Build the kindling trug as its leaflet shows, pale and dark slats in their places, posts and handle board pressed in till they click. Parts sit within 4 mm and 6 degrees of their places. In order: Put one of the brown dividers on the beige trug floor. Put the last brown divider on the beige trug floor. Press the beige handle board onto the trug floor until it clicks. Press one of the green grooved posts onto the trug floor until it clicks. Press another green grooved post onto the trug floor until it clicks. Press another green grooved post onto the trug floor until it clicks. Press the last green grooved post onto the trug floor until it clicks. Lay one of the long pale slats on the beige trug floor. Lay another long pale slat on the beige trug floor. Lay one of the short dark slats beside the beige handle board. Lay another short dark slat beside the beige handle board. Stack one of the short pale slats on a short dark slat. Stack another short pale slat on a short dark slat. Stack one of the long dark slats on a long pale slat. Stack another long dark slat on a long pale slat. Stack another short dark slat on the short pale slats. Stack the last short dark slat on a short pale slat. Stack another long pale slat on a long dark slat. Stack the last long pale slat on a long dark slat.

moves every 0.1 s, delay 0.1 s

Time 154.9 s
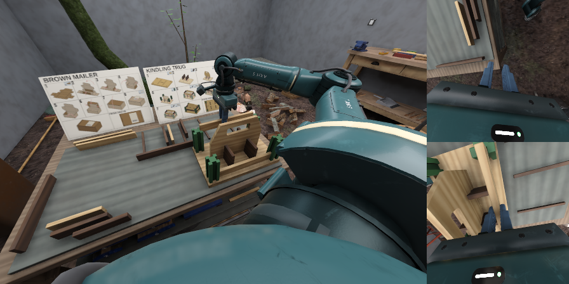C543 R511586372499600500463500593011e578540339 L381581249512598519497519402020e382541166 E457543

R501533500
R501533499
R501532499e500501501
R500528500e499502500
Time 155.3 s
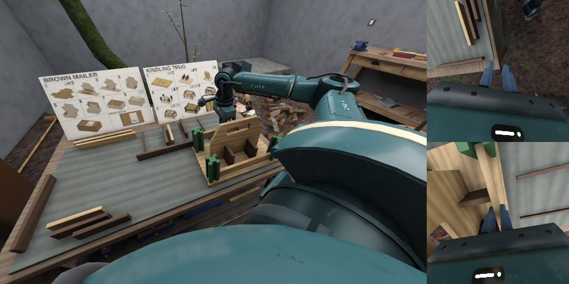C543 R511599372499600500463500593011e579543338 L381581249512598519497519402020e382541166 E457543

R500523501500500501500e498504501
R500519500
R500510500
R501503500
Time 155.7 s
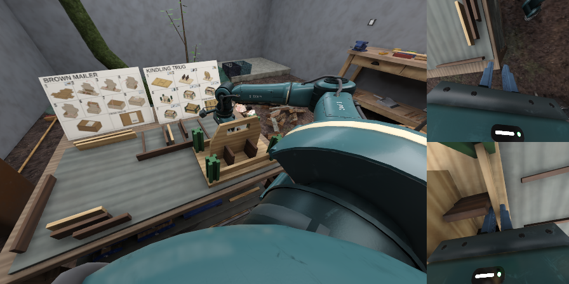C543 R511610372498600500463499593011e578544338 L381581249512598519497519402020e382541166 E457543

R500500500
hold
R500500500500500500515
hold
hold
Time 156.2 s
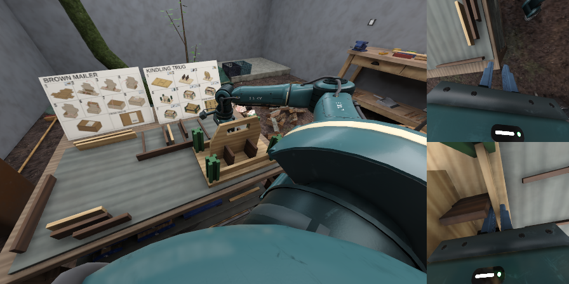C543 R511611372498600500463499593014e578544338 L381581249512598519497519402020e382541166 E457543

hold
R500497500
R500485500
R499470500
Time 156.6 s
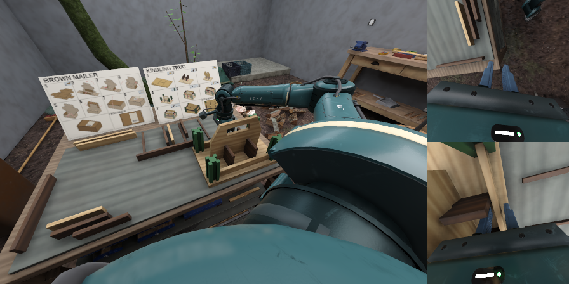C543 R511610372498600500463499593026e578544338 L381581249512598519497519402020e382541166 E457543

R499457500
R499449500
R497446498
R492449493
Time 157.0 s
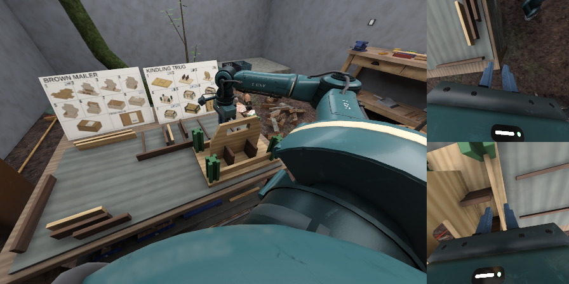C543 R511590372498600500463499593026e579540338 L381581249512598519497519402020e382541166 E457543

R481458482
R471469471
R465480464e475491511
R462489461e473491511
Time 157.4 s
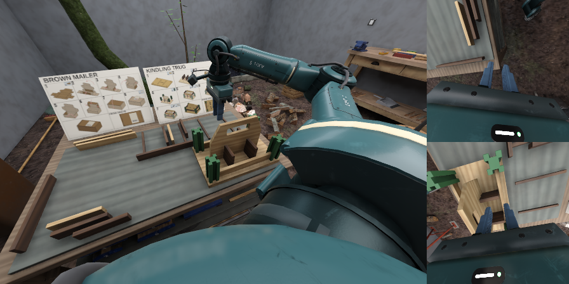C543 R504574364498600500463499593026e574538341 L381581249512598519497519402020e382541166 E457543

R462495460e468493511
R462499460499500500500e467494510
R461500460
R461500459
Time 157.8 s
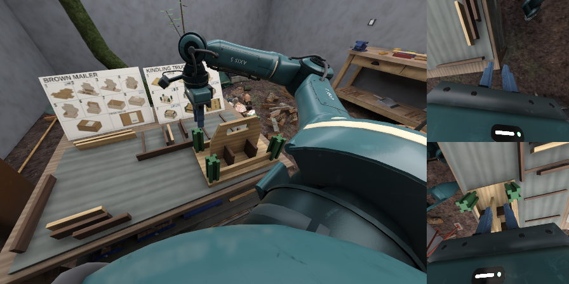C543 R485571345499600500463500593026e556533347 L381581249512598519497519402020e382541166 E457543

R461500459
R462500459
R462500460500500500500
R462500460e451492496
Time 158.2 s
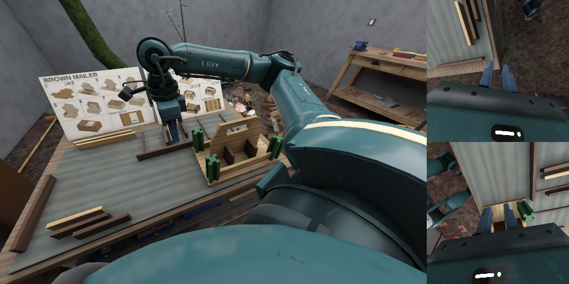C543 R468571327499600500463500593026e536531349 L381581249512598519497519402020e382541166 E457543

R462501460e451491492
R462503460e452493489
R463509461
R463515462
